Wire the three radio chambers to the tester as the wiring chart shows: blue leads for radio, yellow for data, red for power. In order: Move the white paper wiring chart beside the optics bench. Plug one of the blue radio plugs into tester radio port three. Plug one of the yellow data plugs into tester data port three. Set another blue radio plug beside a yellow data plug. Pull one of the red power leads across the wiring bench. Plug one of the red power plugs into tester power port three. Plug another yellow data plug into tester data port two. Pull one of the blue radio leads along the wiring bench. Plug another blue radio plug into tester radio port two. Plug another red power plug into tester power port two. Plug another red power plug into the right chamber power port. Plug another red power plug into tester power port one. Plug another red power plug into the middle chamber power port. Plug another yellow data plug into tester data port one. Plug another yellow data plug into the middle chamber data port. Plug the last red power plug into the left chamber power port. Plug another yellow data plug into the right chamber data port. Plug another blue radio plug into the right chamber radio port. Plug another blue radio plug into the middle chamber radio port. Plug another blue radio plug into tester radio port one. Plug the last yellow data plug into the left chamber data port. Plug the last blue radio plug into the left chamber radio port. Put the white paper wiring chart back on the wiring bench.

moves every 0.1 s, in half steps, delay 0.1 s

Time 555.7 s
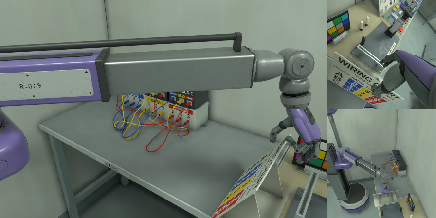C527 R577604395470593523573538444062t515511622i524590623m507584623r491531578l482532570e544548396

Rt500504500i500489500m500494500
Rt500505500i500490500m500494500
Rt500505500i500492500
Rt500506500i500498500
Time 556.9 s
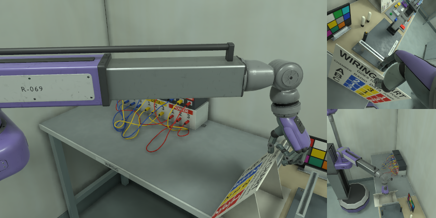C527 R571615398470593523574538444027t515526622i524567623m507568623r491531578l482532570e538557399

R488522509t500505500i500496500m500495500r499500500
R492510505t500504500m500496500r500499500
Rt500502500m500499500r501500500
R497498501t501514495i499492498m499493497r501499497l501500499
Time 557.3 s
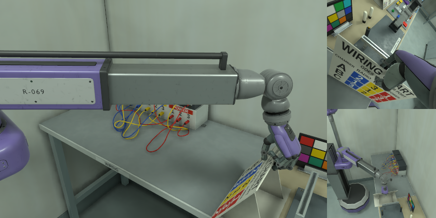C527 R570618400470593523573538443018t515530622i524563623m506563623r491531578l482532570e537560400

Rt500501500i500498500m500499500r500500499l500500501
R498498499t500501501i500497499m500497501
Rt499499502i501500500l500501501
Rt500503501m500496501
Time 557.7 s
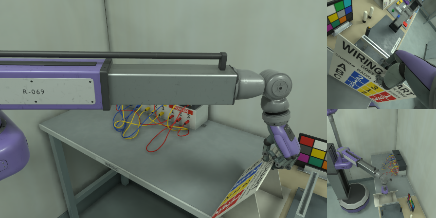C527 R570618400470593523573538444010t515534622i523558622m506560623r491531578l482532570e537560400

Rt500504500i500501500m500495500
Rt500505500m500494500
Rt500505500m500494500
Rt500504500m500499500
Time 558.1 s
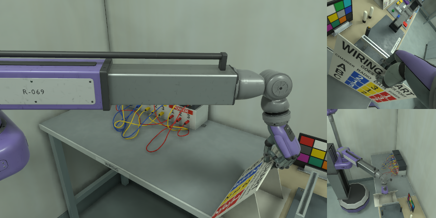C527 R570618400470593523573538444003t515539622i524559622m506555624r491531578l482532570e537560400

Rt500499500i500501501m500500499
Rt501512495i499500500m499491496r500500498l501500499
Rt503524488i498493498m499484493r500499496l501499496
Rt505532481i498487495m498480489r500499496l502499496
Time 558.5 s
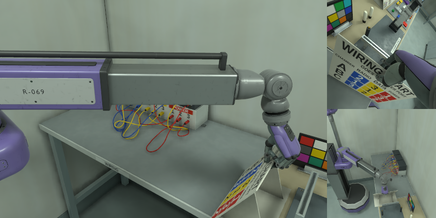C527 R570618400470593523573538444001t515541622i523559622m506554624r491531577l482532569e537560400

Rt505530482r500499496l502499496
Rm502480488r500499496l502500496
Rr500499496l501499496
Rr500499496l501499496
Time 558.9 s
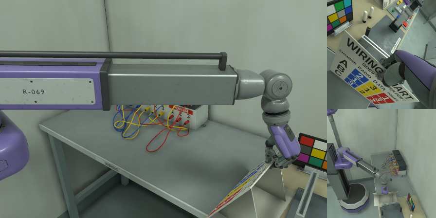C527 R570618400470593523574538444000t516543621i523556621m506554624r492530573l484531563e537560400

R497494501r500499496l500499496
R497488501t504528484r500499496
R498478499r500499496l500500498
R498468499r500500496l500501498
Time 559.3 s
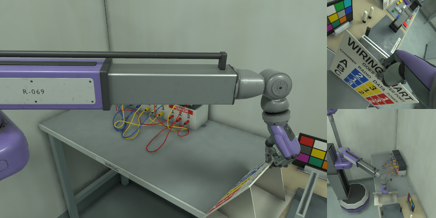C527 R570617400470593523574538444000t516543621i523557621m506554624r492529568l483530559e537558400

R498456499
R498448499
R500454500i498489496r500500497
R498474499
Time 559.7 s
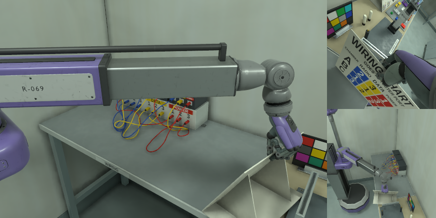C527 R570609400470593523574537444000t517543621i523558621m506553623r492529565l483531557e537551400

hold
hold
Rt502527484i498488496
R497494501
R497474501
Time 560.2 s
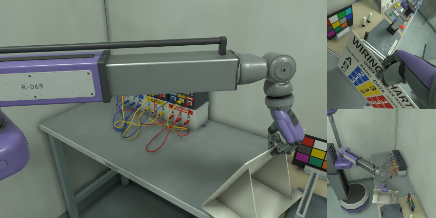C527 R570607400470593523574538444000t517543621i523558621m506553623r492529564l483531556e537550400

R496454502500498500500
R482452515500490500500
R463464529500482500500
R442472549500472500500
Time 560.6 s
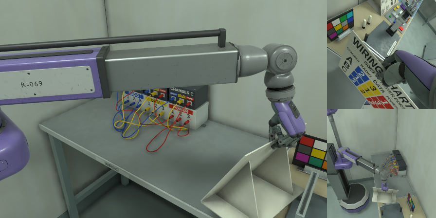C527 R568600401469593522576537446000t517543621i523558622m506552623r492529564l483531556e534544402

R429474562500468500500
R422478569500466500500t501527484i498487495m498482489
R420482573502468501500
R421484571502468501500
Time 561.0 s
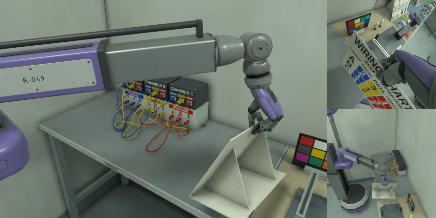C527 R554596413466593514586537463000t517543621i522558621m506552623r492529564l483531556e519541411

R423486572502468501500
R421486576499468502500t500527485
R422488574499470502500
R420490573502470501500
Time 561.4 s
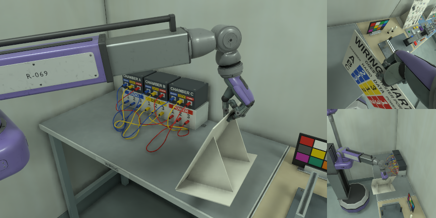C527 R539594427464593507591537482000t517543621i522558621m506552623r492529564l483531556e505539422

R420492573502468501500
R421490576502468501500
R422490574501468503500
R422490574501468503500
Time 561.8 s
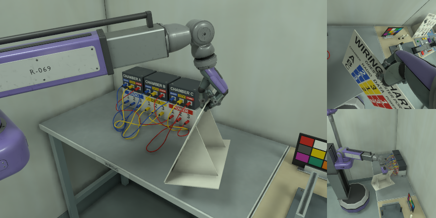C527 R524592442463593499593537502000t517543621i522557621m506552623r492529564l483531556e492538432

R422492574502468501500
R423492572502466501500t499527485m498483490
R424492570500466500500
R422490569499472502500
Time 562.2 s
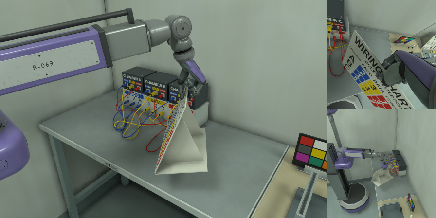C527 R510591456464593491590537522000t516543621i522557621m506552623r492529564l483531556e479537441

R418490572501480503500
R416490571502484501500
R415492572502486501500
R415492572502486501500
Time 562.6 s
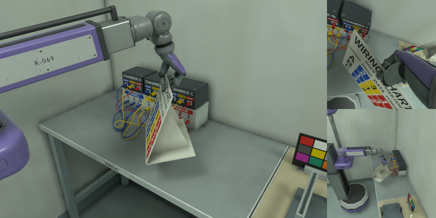C527 R494590470466593486586537535000t516543621i522557621m506552623r492529564l483531556e466536452

R415492572501488503500
R414492571502488501500
R414494571502488501500
R416494571502488501500t498527485
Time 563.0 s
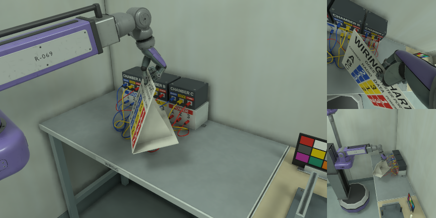C527 R478589484467593483583537542000t516543621i522557621m506552623r492529564l483531556e452536463

R415494572499488502500
R415494572499488502500
R415496572502486501500
R417496573502488501500
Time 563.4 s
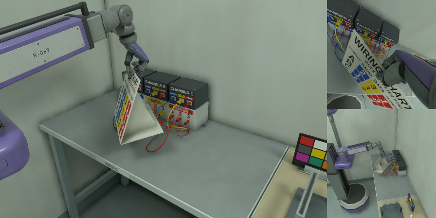C527 R459588500469593479578537550000t516543621i522557621m506552623r492529564l483531556e440535474

R417498573502488501500
R419498574501488503500
R419500574501486503500
R421502578502486501500
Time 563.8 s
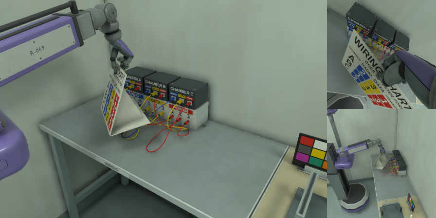C527 R445588513471593477574537556000t516543621i522557621m506552623r492529564l483531556e428535487

R423504579502486501500
R432506576502486501500
R444510569502488501500t497526485
R456512560502490501500
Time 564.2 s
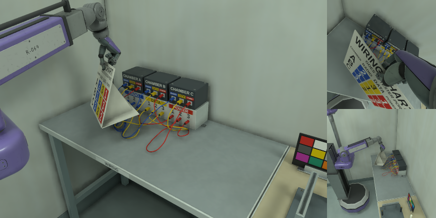C527 R431590529473593474569537562000t516542621i522558621m506551623r492529564l483531556e418536500

R469510547502490501500
R483506527m498486491
hold
R500498500
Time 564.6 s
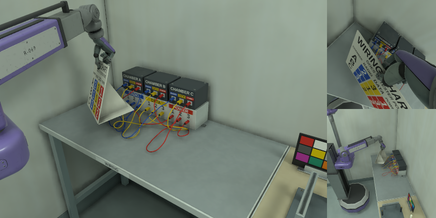C527 R426592537474593473565537566000t516542621i521558621m507551623r492529564l483531556e415538506

hold
hold
hold
R502498497
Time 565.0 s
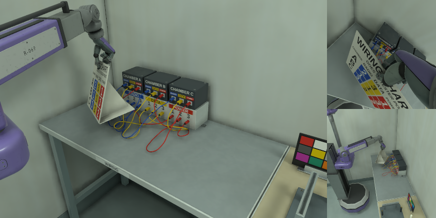C527 R426592537474593474565537566000t516542621i521558621m507551623r492529564l483531556e415538506

R503498495
hold
R503496495
hold
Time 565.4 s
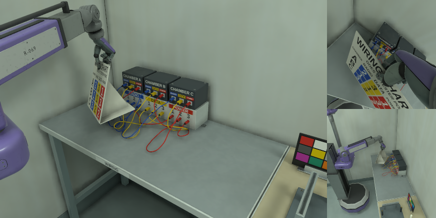C527 R426592537474593474565537566000t516542621i521558621m507551623r492529564l483531556e416538505

Rt496526485m498485492
R499498497
R505506503
R516522517
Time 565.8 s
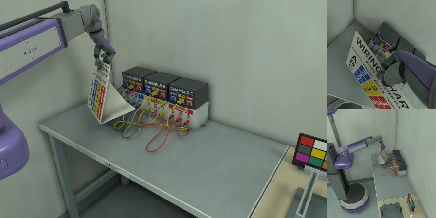C527 R426592537474593474565537566000t516543621i521558621m506552623r492529564l483531556e416538506

R524536529
R527544536
R527548536
R527548536
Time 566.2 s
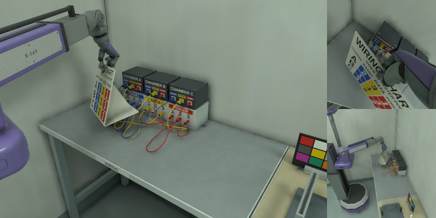C527 R431599543474593473565537566000t515543621i521558621m506552623r492529564l483531556e420545512

R527548533
R524544529
R520540524t495526485i499486495
R516532517
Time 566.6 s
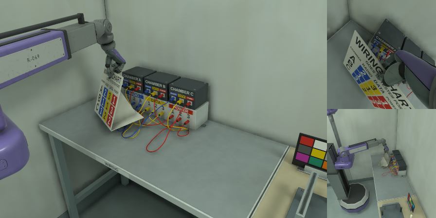C527 R436609549474593473565538566000t515542621i521557621m506552623r492529564l483531556e425553519

R510528511t497527485i500489496m499484491
R505526503
R500526500t499530484i500494498m499487492
R497526498t510535480m499486490
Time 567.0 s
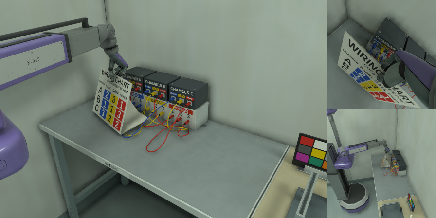C527 R437613550474593473565537566000t509537622i522551619m506549622r492529564l483531556e426556520

R498524499
R499522497
R501518498
hold
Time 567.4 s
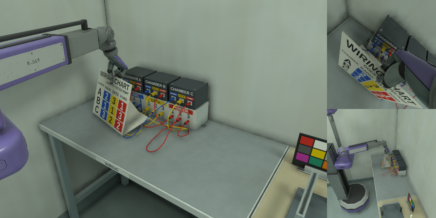C527 R436614550474593474565537566000t512536622i522550619m505547620r492529564l483531556e425557519

R503516499
Rm499489494
hold
hold
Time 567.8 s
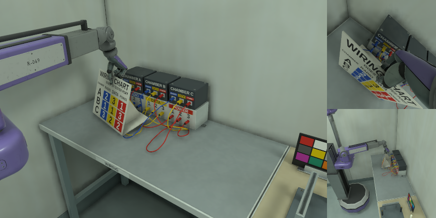C527 R436615550474593473565537566000t512536622i522550619m506547620r492529564l483531556e425557519

hold
hold
R504514500500500500500t504524490i499499499m499493496r500500499
Rt501504499i500499500m500499500r500500499
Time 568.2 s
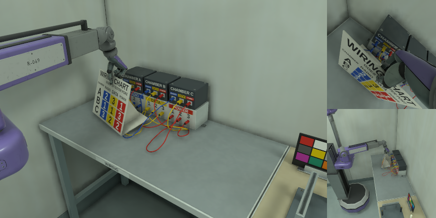C527 R436615550474593473565538566000t513535623i522550619m506547620r492529564l483531556e425557519

Rt500499500i500501500m500501500r499500500
Rr499500500
Rt500501499i500502500m500502500r500500499
Rt500501499m500502500r501500500
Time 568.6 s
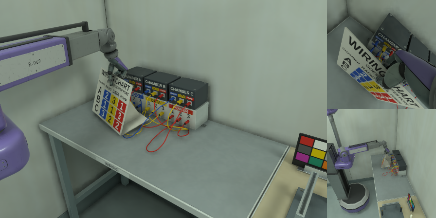C527 R436617550474593473565538566003t512532623i522551619m506548620r492528565l483531556e425559519

Rt500499499i501504501m500504500
Rt502495499i501513503m500513502r500501504l500500502
Rt503492498i501519503m500517502r499501506l500500509
Rt503489498i501521502m500518502l500500506
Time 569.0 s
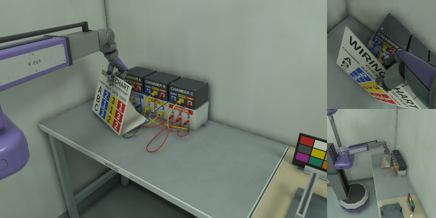C527 R436617550474593473565537566021t514527622i523564622m506561622r492529568l483531560e425559519

Rr499500506l500501508
Rt500497500r500500505
Rt500502501i500501500r500501503l499501504
Rt499503501i500499500m500501500r500501502l500501502
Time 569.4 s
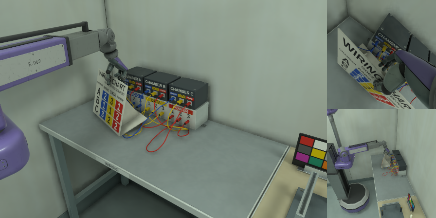C527 R436617550474593473565537566040t515519621i524577623m506572623r492530576l482532567e425559519

Rt499504501i500498500r500501502l500501502
Ri500498500r500501502l500501503
R501496498t500503500i500497500l500500502
R505486503t500503500
R511470509i500498500l500500501
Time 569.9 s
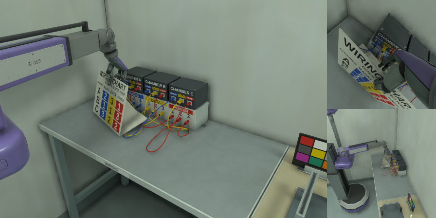C527 R437616550474593473565537566036t515522622i524574623m506573623r492531578l482532570e425558519

R522450518
R527432524t500502499
R532422529
R526432526
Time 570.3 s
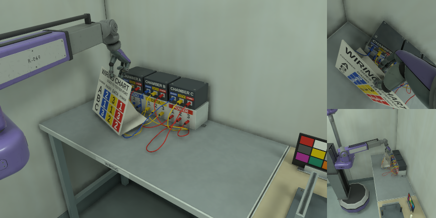C527 R441604555474593473565537566034t515523622i524573623m506573623r492531578l482532570e430548524

R517460515
R505484503t500499500
Rt500498500
hold
hold
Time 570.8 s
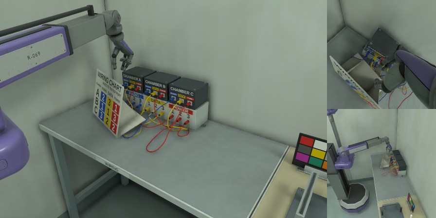C527 R443600557474593473565537566035t515523622i524573623m506573623r492531578l482532570e431544526

hold
R488488481505508496500
R477480465507516493500
R467480454509520489500
R467488454509520489500
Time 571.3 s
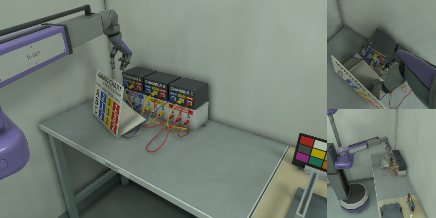C527 R441598554475594478570533563035t515523622i524573623m506573623r492531578l482532570e425542520

R469500455509520489500
R471510456509518489500t500501500m500499500
R476530466504512493500t500500501m500500501
R482548480t501507499i500498500m500497499r500500498l501500500
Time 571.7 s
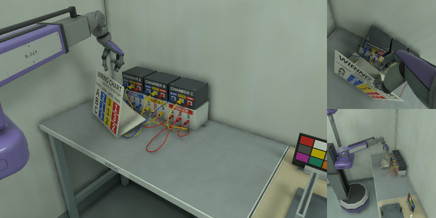C527 R435598546480597487580524555035t515523622i524573623m506572623r492531578l482532570e416545510

R486558489t500501500i500501500m500499500r499500500l500500501
R489554491t500503500i500497500m500496500l500500501
R494540491t500503500i500494500m500496500
R497526493t500504500i500491500m500495500
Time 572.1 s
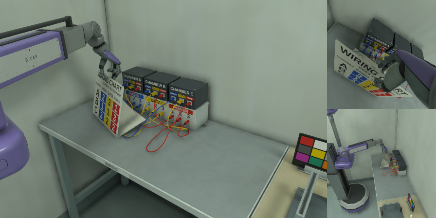C527 R432609544480597486581524554029t515526622i524571623m506569623r491531578l481532571e414554508

Rt500504500i500496500m500495500
R499502497t500503500i500496500m500496500r500500499
Rt500501500i500499500m500499500
Rt501510497i499494499m500495498r501499497l501500498
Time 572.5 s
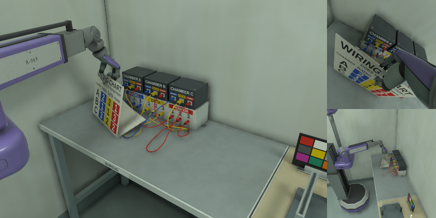C527 R432612543480597486581524554018t515531622i524564623m506563623r491531578l481532571e413555508

Rt499500500i500499500m500499500r501500500l501500500
Rt499502501i500497500m500497501
Rt499500502i500498500m500498501r500500501
Rt500503500i500496499m500496500
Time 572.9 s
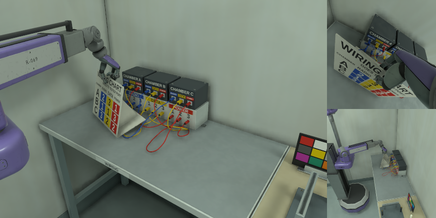C527 R432612543480597486581524554012t515534622i524561622m506561623r492531578l482532570e413555508

Rt500505500i500496499m500495500
Rt500505500i500497499m500495500
Rt500504500i500501500m500495500
Rt500505500m500495500
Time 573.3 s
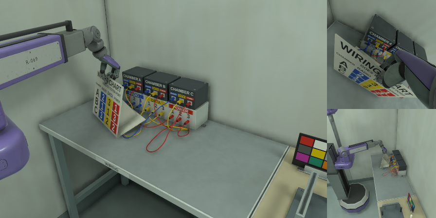C527 R432612543480597486581524554002t515539622i524556621m506555623r492531579l482532570e413555508

Rt500500499i500503501m500500499
Rt500500499m500501499
Rm500500499
Ri500497500
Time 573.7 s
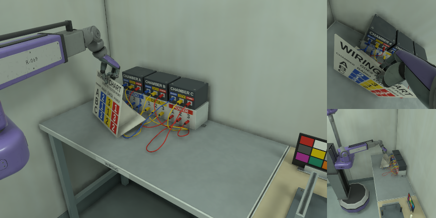C527 R432612543480597486581524554004t515539622i524559622m506556623r492531579l482532570e413555508

Ri500496499
Ri500496499
Ri500496499
R499496497
R499490494
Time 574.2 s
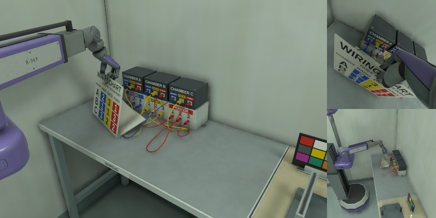C527 R432612543480597486581524554002t515538622i524555621m507555623r492531579l482532570e413555508

R501480494499496502500t502514495i499495499m499493497r500500497l501500499
R507472493495490509500t504526487i497489496m499487493r500499496l501499497
R510470495491482515500t505531482i496486494m498484491r500499496l502499496
R508476498486476519500i497486494r500499496l502499496
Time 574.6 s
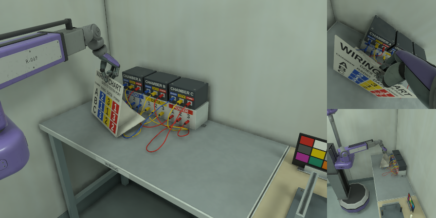C527 R432608542478596483578528557000t515541621i523554621m508553622r492531576l482531568e417551508

R507486507483472520500t504530483i498484493m496484491r500499496l502499496
R508498517481472519500r500499496l501499496
R511508523483474516500r500499496l501499496
R513514525487480513500i502483493m498486492r500499496
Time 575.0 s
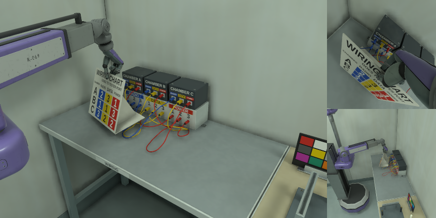C527 R433606544470590468562543565000t516541621i517553620m507551621r492529572l484530563e425550517

R510510518492488509500t504531482m498487493r500499496l500500498
R505504510t503531482r500499496
R501500503t501531482i497484494m499489494r500499496l500501499
R498500499500500500500
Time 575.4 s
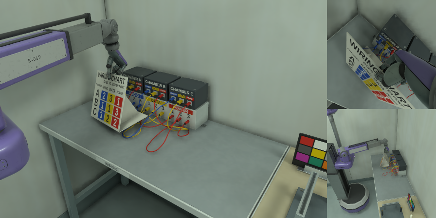C527 R435608547468587461555550567000t518540622i524554621m507550621r492528568l483530559e429551522

R499498497t499531482i495486495r500500497l501501499
Ri494489495l500501499
hold
Rt499532481i497486494r499501498l500501499
